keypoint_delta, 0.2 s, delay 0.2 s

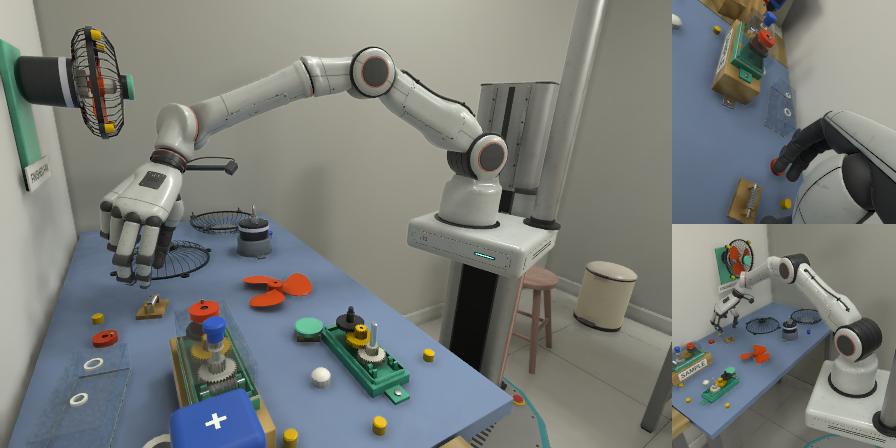R -342 284 601, -21 98 -2, 4 -2 -100, 57, tips 21 27 177, 34 105 178, 9 105 178, -14 57 93, -30 55 84. Base. Camera 1176, 1 29 96, 100 -4 0

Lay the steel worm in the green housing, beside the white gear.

R497507501498500494499500503t500500500i500500500r500501500l500501499 B500500500
